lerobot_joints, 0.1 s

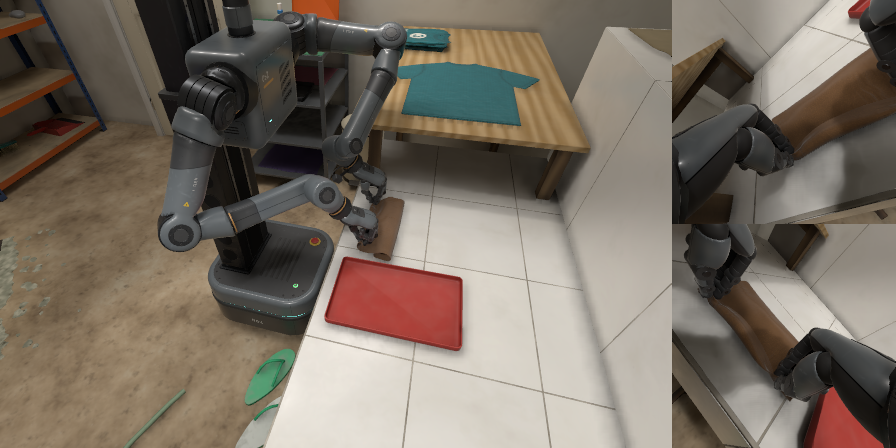R joints -16 37 -37 131 -1 -60 30, 402 -143 19, 4 -1 -100, 94 33 4, 0, tips 17 39 123, 24 53 125, 6 50 125, -14 43 56. L joints 85 31 -108 115 -141 84 -54, 398 35 23, 4 9 -99, -98 -18 -6, 0, tips 16 -39 124, 24 -52 125, 6 -48 125, -14 -43 56. Torso joints 466. Base. Camera 539 -857 770, -21 69 -69, 96 27 -2
{"right_j1.pos": -15.9, "right_j2.pos": 37.4, "right_j3.pos": -36.7, "right_j4.pos": 130.8, "right_j5.pos": -1.0, "right_j6.pos": -59.6, "right_j7.pos": 30.1, "right_grip.pos": 0, "right_thumb_x.pos": 16.9, "right_thumb_y.pos": 39.5, "right_thumb_z.pos": 123.4, "right_index_x.pos": 24.0, "right_index_y.pos": 52.6, "right_index_z.pos": 125.2, "right_middle_x.pos": 5.6, "right_middle_y.pos": 49.6, "right_middle_z.pos": 125.2, "right_ring_x.pos": -13.6, "right_ring_y.pos": 42.9, "right_ring_z.pos": 56.1, "left_j1.pos": 84.8, "left_j2.pos": 30.8, "left_j3.pos": -107.6, "left_j4.pos": 114.6, "left_j5.pos": -141.2, "left_j6.pos": 84.3, "left_j7.pos": -54.1, "left_grip.pos": 0, "left_thumb_x.pos": 15.8, "left_thumb_y.pos": -38.9, "left_thumb_z.pos": 124.1, "left_index_x.pos": 23.9, "left_index_y.pos": -52.4, "left_index_z.pos": 125.3, "left_middle_x.pos": 5.6, "left_middle_y.pos": -48.2, "left_middle_z.pos": 125.1, "left_ring_x.pos": -13.6, "left_ring_y.pos": -42.8, "left_ring_z.pos": 56.4, "t1.pos": 466.4, "forward.pos": 0.0, "left.pos": 0.0, "turn_left.pos": 0.0}

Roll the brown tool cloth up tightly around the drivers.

{"right_j1.pos": -16.1, "right_j2.pos": 37.5, "right_j3.pos": -36.6, "right_j4.pos": 131.0, "right_j5.pos": -0.9, "right_j6.pos": -59.4, "right_j7.pos": 30.1, "right_grip.pos": 0, "right_thumb_x.pos": 21.9, "right_thumb_y.pos": 73.4, "right_thumb_z.pos": 106.0, "right_index_x.pos": 22.4, "right_index_y.pos": 34.0, "right_index_z.pos": 116.6, "right_middle_x.pos": 5.6, "right_middle_y.pos": 33.2, "right_middle_z.pos": 114.6, "right_ring_x.pos": -13.4, "right_ring_y.pos": 42.4, "right_ring_z.pos": 56.2, "left_j1.pos": 84.8, "left_j2.pos": 30.7, "left_j3.pos": -107.6, "left_j4.pos": 114.7, "left_j5.pos": -141.3, "left_j6.pos": 84.4, "left_j7.pos": -54.0, "left_grip.pos": 0, "left_thumb_x.pos": 22.1, "left_thumb_y.pos": -76.3, "left_thumb_z.pos": 104.4, "left_index_x.pos": 22.3, "left_index_y.pos": -32.8, "left_index_z.pos": 116.0, "left_middle_x.pos": 5.6, "left_middle_y.pos": -31.1, "left_middle_z.pos": 113.8, "left_ring_x.pos": -13.4, "left_ring_y.pos": -42.0, "left_ring_z.pos": 57.1, "t1.pos": 466.4, "forward.pos": 0.0, "left.pos": 0.0, "turn_left.pos": 0.0}
